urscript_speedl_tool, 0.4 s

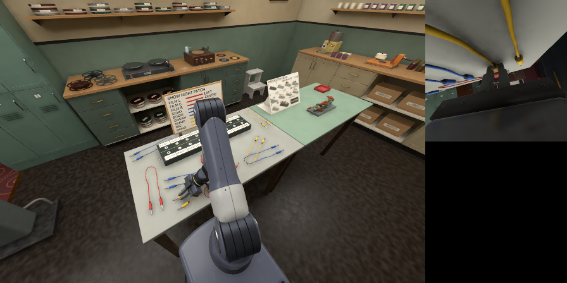R -168 746 329, -70 64 -32, 42 0 -91, 13. Base. Head -31 45. Camera 762, 0 71 71, 100 0 0

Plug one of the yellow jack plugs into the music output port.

speedl(in_tool([-0.021, -0.001, -0.029, 0.00, 0.00, 0.00]), a=5)
rq_move(254)
set_base([0.000, 0.000, 0.000])
set_head([0.00, 0.00])
